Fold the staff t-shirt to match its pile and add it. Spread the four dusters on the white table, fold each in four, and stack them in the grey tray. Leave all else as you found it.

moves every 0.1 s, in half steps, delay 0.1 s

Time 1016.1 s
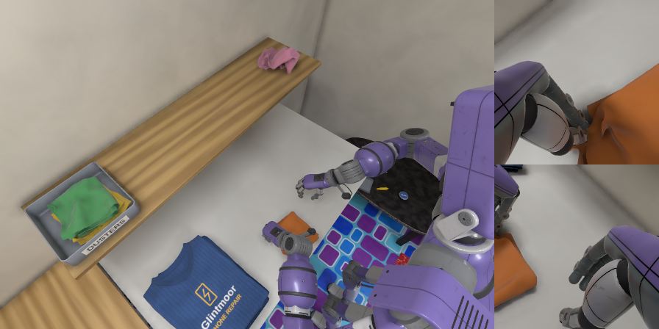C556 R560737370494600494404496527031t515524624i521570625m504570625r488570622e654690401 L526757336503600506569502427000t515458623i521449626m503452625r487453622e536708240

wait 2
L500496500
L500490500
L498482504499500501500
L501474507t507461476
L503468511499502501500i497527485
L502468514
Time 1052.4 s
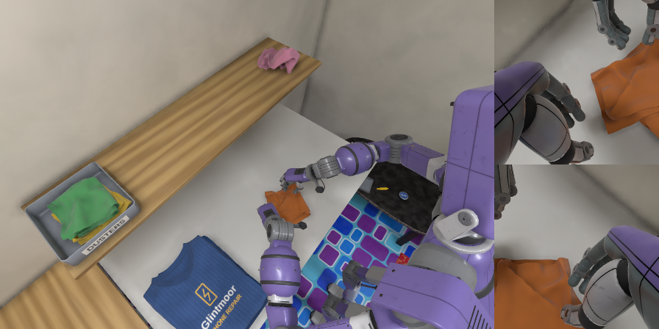C556 R544741379497600492408500538022t515528624i521565625m504565625r487566621e640695398 L522741346507600506533503406026t515474625i521433626m504433626r487432622e526699246

R485500470501470501500 L480498470501508499500
R484502468501470501500 L477500467500508500500
R482502467501470501500 L474500467500508500500
R482502467501470501500 L474498467500508497500
R482504467501470501500 L474498467500508497500
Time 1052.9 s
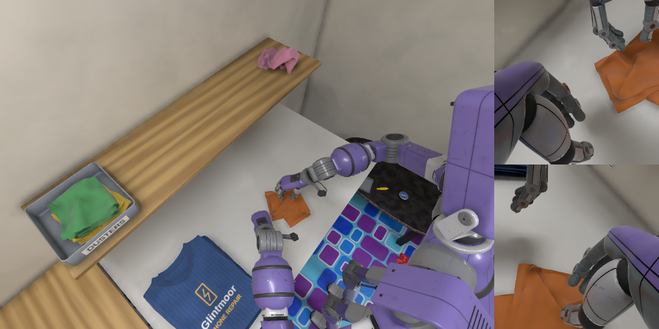C556 R540742371498600493401499512022t515528624i521565625m504565625r487566621e636694398 L516740338508600506526503404026t515474625i521433626m504433626r487432622e524693238

R483506461503470500500 L473500465500508500500
R483506464503472500500 L474500467500506500500
R484504468500476500500 L478500471500506500500
R488506478500482500500 L484500480
R495502489 L490500490499502499500
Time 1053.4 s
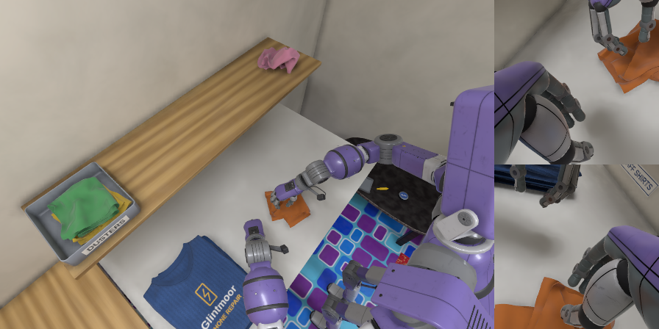C556 R536743362500600494401499488022t515528624i521565625m504565625r487566621e630693397 L509740330509599505520503402026t515474625i521433626m504433626r487432622e524688231

L497500497
R500500500
hold
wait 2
R494504497t500497500i500503500m500503500r500503500
R487510495
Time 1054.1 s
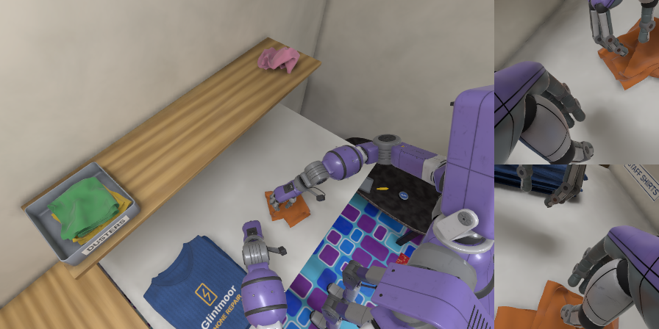C556 R535743361500600495401499485022t515528624i521565625m504565625r487566621e629693396 L509740329510599505520503402026t515474625i521433626m504433626r487432622e524687231

R479516492r500503500
R475522494
R478526494500500503500
R482528495e485506490
R486530497
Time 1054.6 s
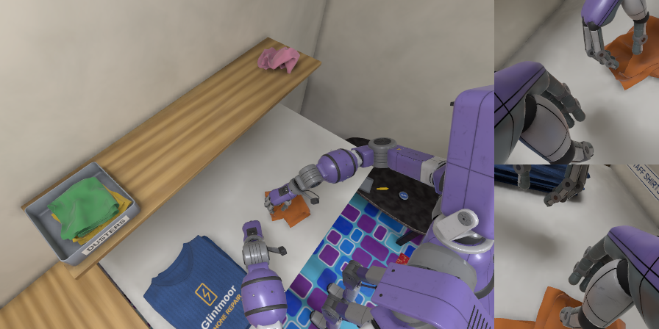C556 R530748360499600494401499485028t515525624i521568625m504568625r487569622e624695393 L509740329510599505520503402026t515474625i521433626m504433626r487432622e524687231

R487530498500500500500
R494528500
R497522500
R500512500
hold
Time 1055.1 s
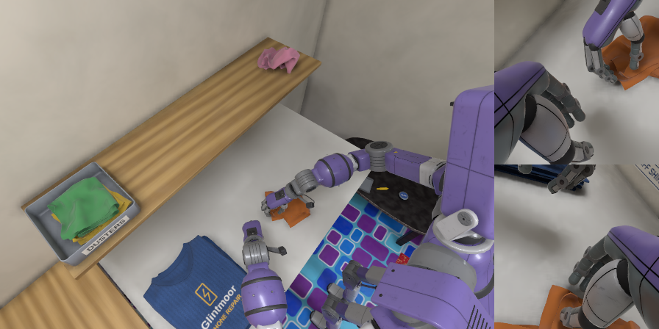C556 R528755360499600494401498485028t515525624i521568625m504568625r487569622e622697391 L509740329510599505520503402026t515474625i521433626m504433626r487432622e524687231

hold
R500500500
R500504500
R500506500
R500508500
R499508499
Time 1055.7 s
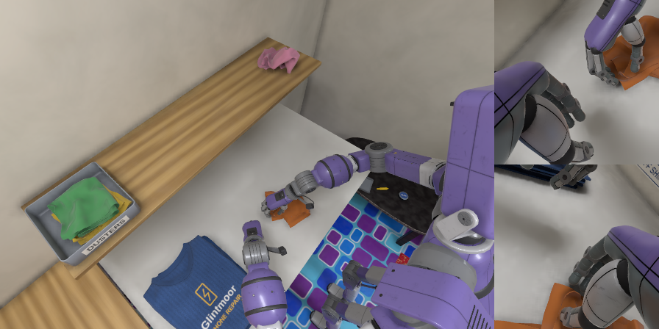C556 R528756359499600494401498485028t515525624i521568625m504568625r487569622e622698391 L509740329510599505520503402026t515474625i521433626m504433626r487432622e524687231

R499508499
R500506500
R500508500
Rt500501500
R501508499
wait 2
Rt501502501
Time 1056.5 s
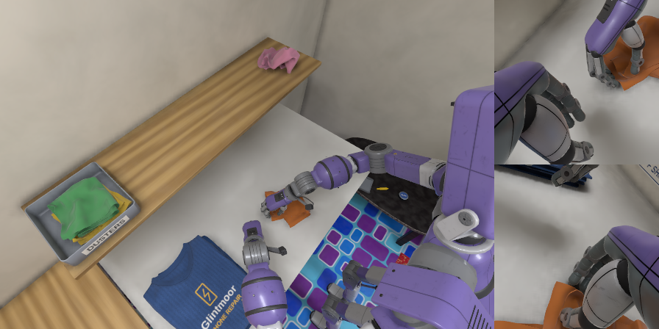C556 R528757359499600494401498485028t514525624i521568625m504568625r487569622e622698390 L509740329510599505520503402026t515474625i521433626m504433626r487432622e524687231

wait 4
Rt501507499i500496500m500495500r500495500
hold
R501508501i500496500m500495500r500495500
Rt500505500i500496500m500495500r500495500
R500506500i500496500m500495500r500495500
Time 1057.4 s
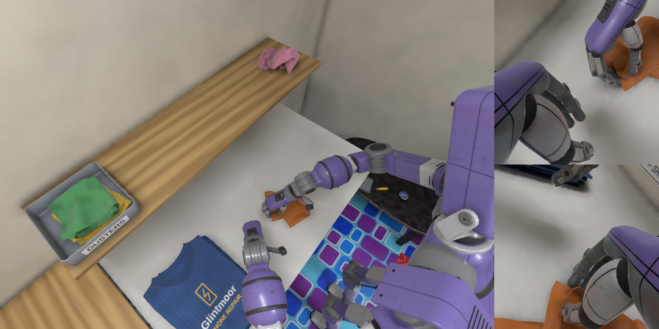C556 R528757359499600494401498485019t515530624i521564625m504563625r487564622e622698390 L509740329510599505520503402026t515474625i521433626m504433626r487432622e524687231

Rt500504500i500496500m500495500r500495500
Rt500505500i500496500m500495500r500495500
R500508500t500506500i500496500m500495500r500495500
Rt500506500i500496500m500495500r500495500
Rt500507499i500495500m500494499r500495500
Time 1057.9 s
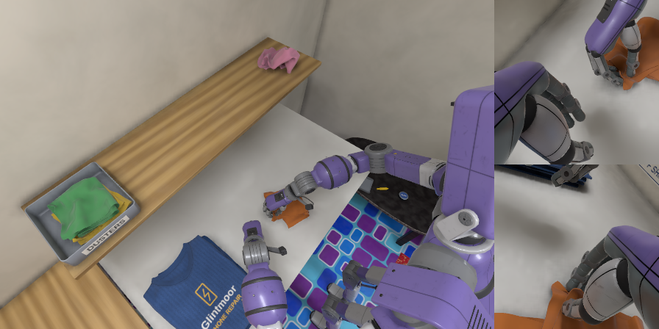C556 R528757359499600494401498485008t515534625i521558625m504555626r487556622e622698390 L509740329510599505520503402026t515474625i521433626m504433626r487432622e524687231

Rt500507499i500495500m500494499r500495500
Rt500507500i500495500m500494500r500495500
Rt500501500i500494500m501495500r500495500
Ri500493499
Ri500492498
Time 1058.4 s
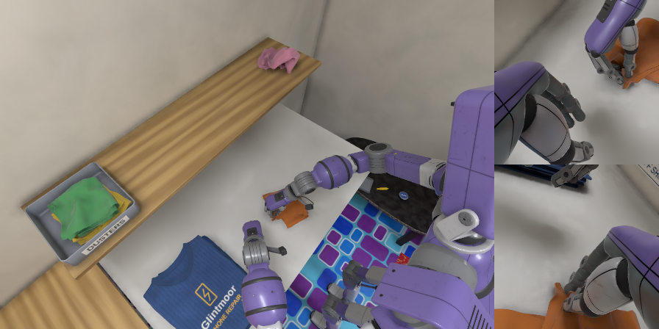C556 R527757359499600494401498485000t515537626i522554626m504550626r487548622e622698390 L509740329510599505520503402026t515474625i521433626m504433626r487432622e524687231

R503508500t501522493i498489496m500494497
Rt504538483i497482491m501489494
Rt506548472i497475486m501486491
Rt506545472i497473485m503485491
R503508500t505543473i496473485
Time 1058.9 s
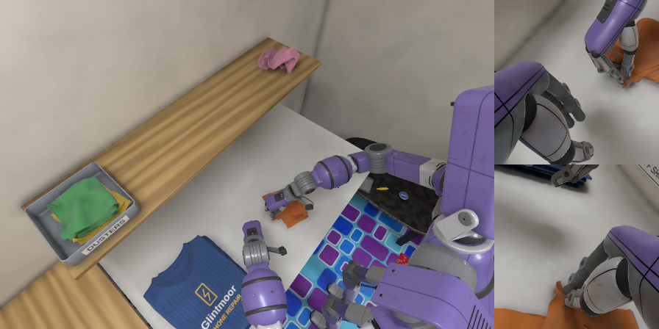C556 R527757359499600494401498485000t516542624i522552626m503548625r487547622e622698390 L509740329510599505520503402026t515474625i521433626m504433626r487432622e524687231

Rm502486492
R503508500
hold
hold
R503510500
hold
hold
hold
R503508500
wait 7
R503498500
R504494499501498499500
R507484499501496499500
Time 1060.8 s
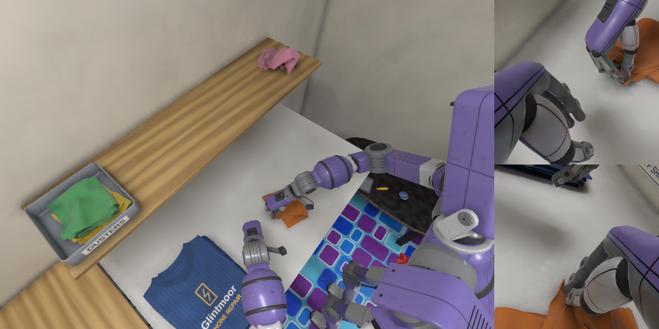C556 R528757359499600495401498485000t516543624i522553626m503548626r487547622e622698390 L509740329510599505520503402026t515474625i521433626m504433626r487432622e524687231

R510476499500494500500
R514472500500494500500
R518474499499492499500
R524476499499492499500
R526478498500492500500
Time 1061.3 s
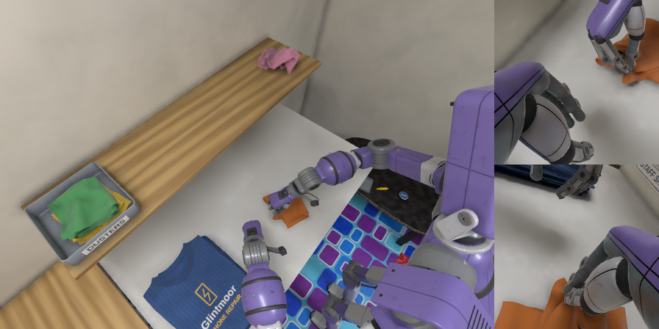C556 R531751359500600495402499480000t516543624i522553626m503548626r487547622e624696393 L509740329510599505520503402026t515474625i521433626m504433626r487432622e524687231

R518488499
hold
hold
hold
R508488503499496499500
R518478508500490500500
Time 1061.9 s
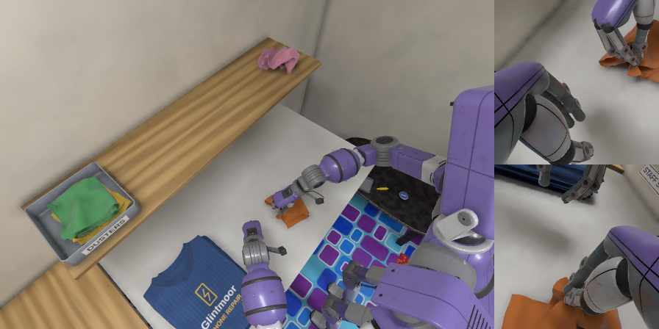C556 R534749359500600495403499477000t516543624i522553626m503548626r487547622e627694395 L509740329510599505520503402026t515474625i521433626m504433626r487432622e524687231

R522476509499488501500
R524482508499488501500
R527488508499488499500
R530492505500486497500
R531496504500484497500
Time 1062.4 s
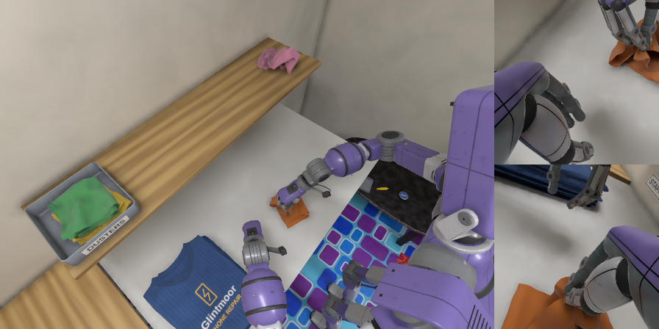C556 R540744361500600494405498468000t516544624i522553626m503548626r487547622e632691399 L509740329510599505520503402026t515474625i521433626m504433626r487432622e524687231

R530498502500484497500
R520504495502484496500
R510512488504484493500
R501522480504484490500
R496528479504486490500
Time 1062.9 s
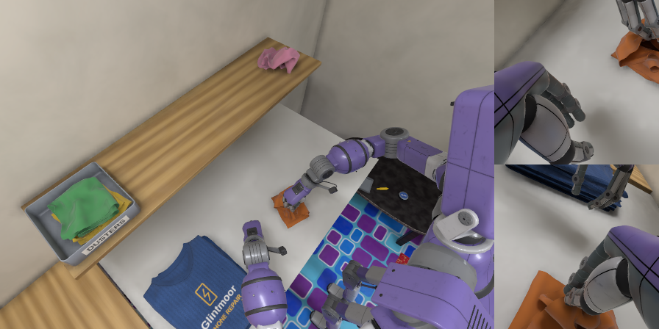C556 R546744360504600496411502454000t516544624i522553626m503548626r487547622e634689400 L509740329510599505520503402026t515474625i521433626m504433626r487432622e524687231

R492528477503488492500t505541474
R492524480504490493500
R491524481504492493500
R489522480504494493500e468502486
R489518483504496496500
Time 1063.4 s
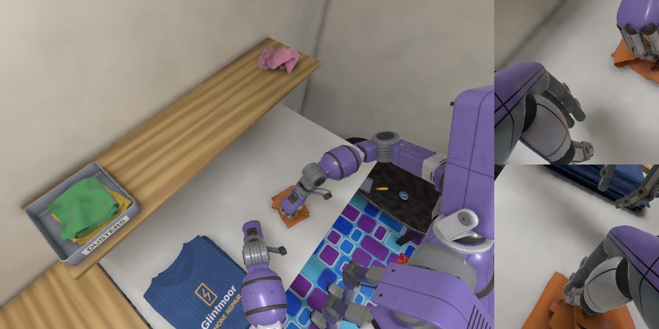C556 R545751355512599501417510446000t516544624i522553626m503548626r487547622e626691397 L509740329510599505520503402026t515474625i521433626m504433626r487432622e524687231

R490512487503498497500
R496506493501498499500
hold
hold
hold
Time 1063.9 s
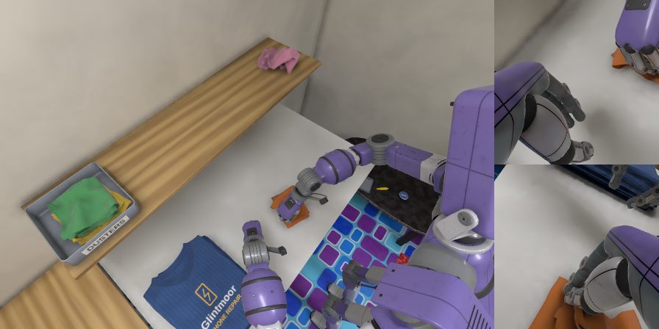C556 R543754352514599503418514444000t516544624i522553626m503548626r487547622e622691395 L509740329510599505520503402026t515474625i521433626m504433626r487432622e524687231

R500488500
R501474501499500501500
R506458506498500504500
R511448506497500506500
R514446509496500504500
R517450512496500504500
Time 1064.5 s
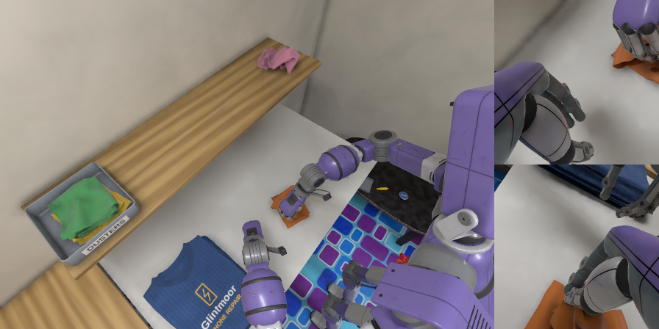C556 R544746353512599502418511444000t516544624i522553626m503548626r487547622e624688398 L509740329510599505520503402026t515474625i521433626m504433626r487432622e524687231

R522454515497500506500
R528454518497500506500
R533454523496502504500
R539456526496502504500e550472524
R543464528496500504500
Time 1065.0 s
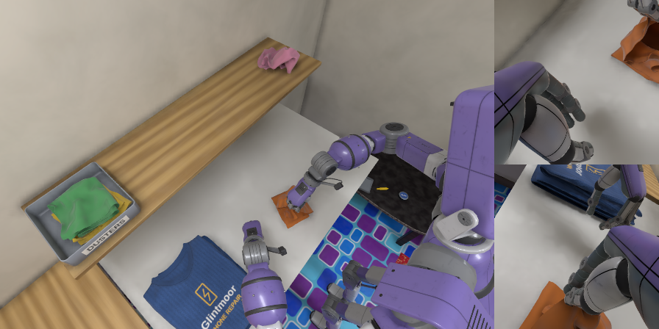C556 R550734357507600499417505444000t516544624i522553626m503548626r487547622e633683403 L509740329510599505520503402026t515474625i521433626m504433626r487432622e524687231

R546470531496500504500
R546482531496502504500
R544490532
R544498532497500503500
R544504532496500504500
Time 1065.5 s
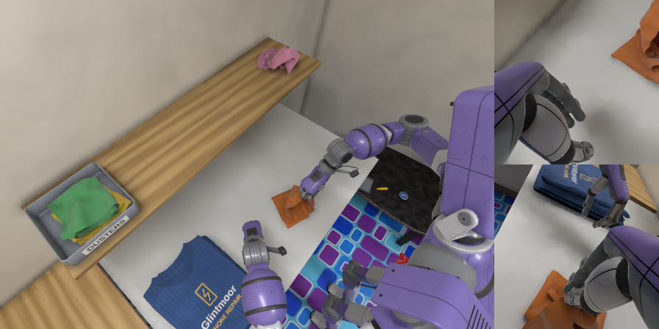C556 R562727365503600496416500445000t516544624i522553626m503548626r487547622e649678407 L509740329510599505520503402026t515474625i521433626m504433626r487432622e524687231

R547512532497500506500
R547514532497500506500
R549518534
R547520535497500503500
R546522534496500504500
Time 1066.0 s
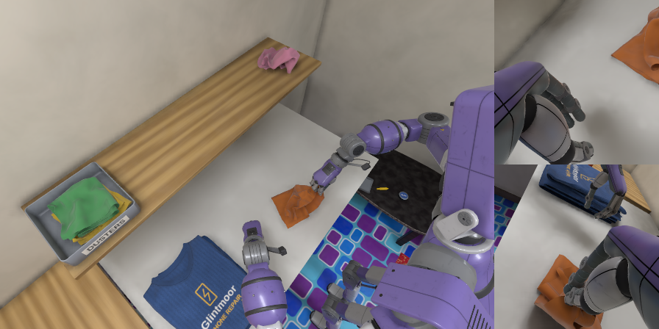C556 R574730373499600493416495445000t516544624i522553626m503548626r487547622e665675406 L509740329510599505520503402026t515474625i521433626m504433626r487432622e524687231

R543522531496500504500
R542526529497500503500
R542528527497500503500
R539534524498500504500
R538538525498500504500
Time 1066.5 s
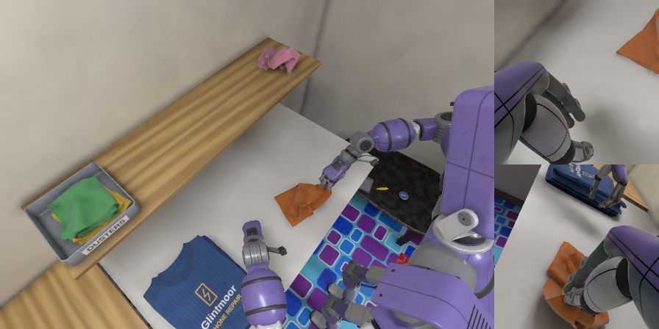C556 R585736381495599490417491445000t516544624i522553626m503548626r487547622e677672404 L509740329510599505520503402026t515474625i521433626m504433626r487432622e524687231

R535542522497500503500
R531546521497500503500
R526548516
R522548515500500503500e503506497
R514540509
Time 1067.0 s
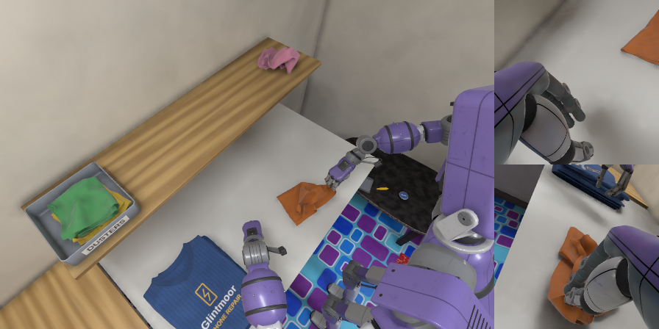C556 R593747386492599488417487446000t516544624i522553626m503548626r487547622e682673401 L509740329510599505520503402026t515474625i521433626m504433626r487432622e524687231

R508532506500500500500
R504518502
R503506500
hold
hold
